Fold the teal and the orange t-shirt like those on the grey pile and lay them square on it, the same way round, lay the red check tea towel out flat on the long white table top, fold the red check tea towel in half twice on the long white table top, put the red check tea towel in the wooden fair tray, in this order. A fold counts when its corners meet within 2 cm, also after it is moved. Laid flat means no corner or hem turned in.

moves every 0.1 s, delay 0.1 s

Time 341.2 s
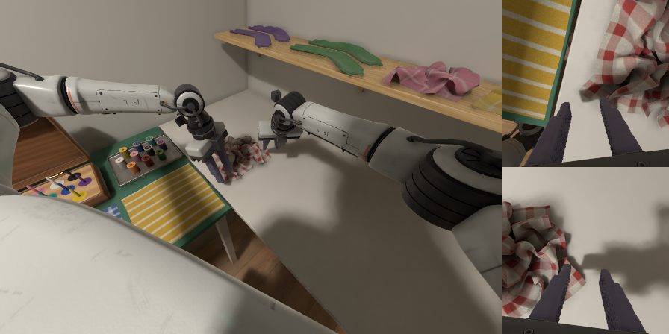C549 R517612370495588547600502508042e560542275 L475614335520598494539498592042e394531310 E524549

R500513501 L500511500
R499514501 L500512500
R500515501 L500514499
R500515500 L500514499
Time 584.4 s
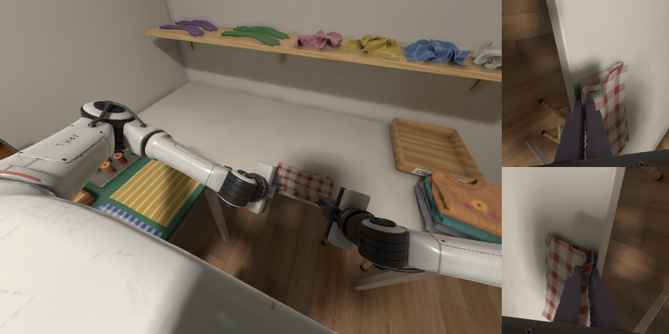C549 R555620315507573568470567432011e615545240 L521621330545573551530433568004e423552321 E524549

R504500508 L504500509
R503500508 L504500508
R503500507 L503500507
R502500506 L503500506
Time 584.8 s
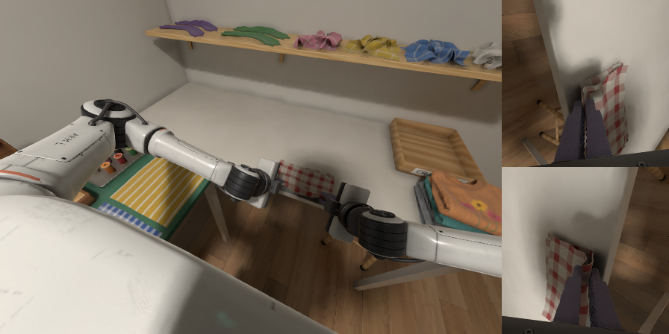C549 R557620319507573568470567432011e614544241 L523621334545573551530433568004e424552322 E524549

R502500504 L502500504
R501500502500500500511 L501500503
R501498501
R500497501
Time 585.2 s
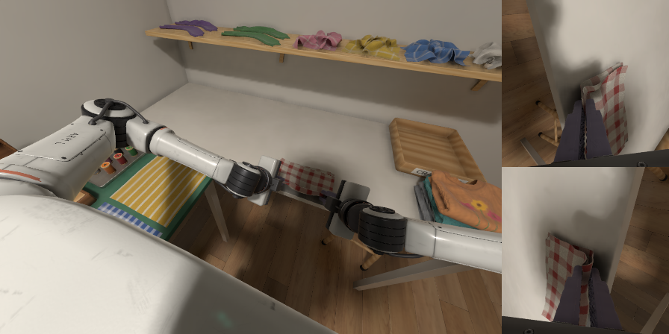C549 R558620320507573568470567432011e614544241 L524620335545573551530433568004e424551322 E524549

hold
hold
R499499498
R498499496
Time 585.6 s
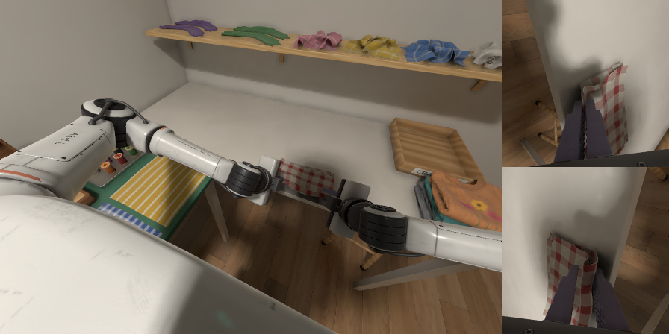C549 R558619320507573568470567432022e614543241 L524620335546573551530433568004e424551322 E524549

R498498495
R498499494500500500505
R497499492
R496500490500500500509
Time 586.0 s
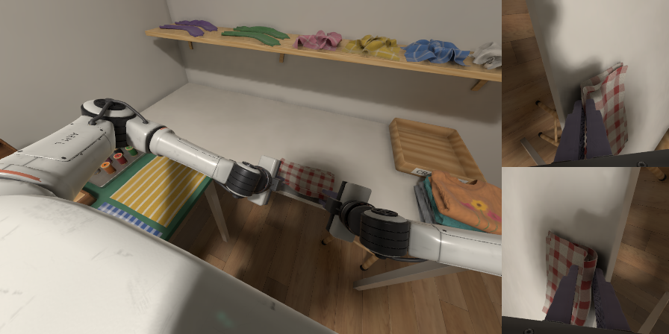C549 R557619318507573568470567432022e615543241 L524620335546573551530433568004e424551322 E524549

R495500489
R495501488500500500505
R495502488
R495504489500500500505
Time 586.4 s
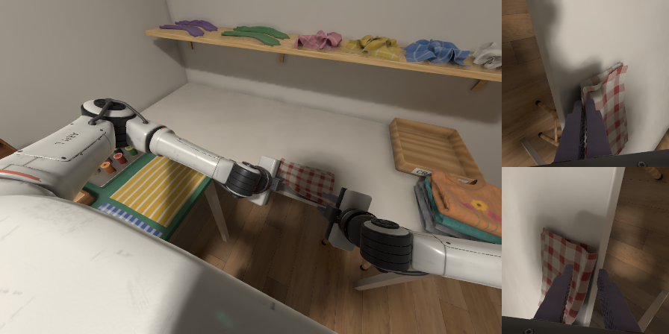C549 R554619313507573568470567432036e615545240 L524620335546573551530433568004e424551322 E524549

R495505490
R496506491500500500504
R497507492e498503502
R497506494
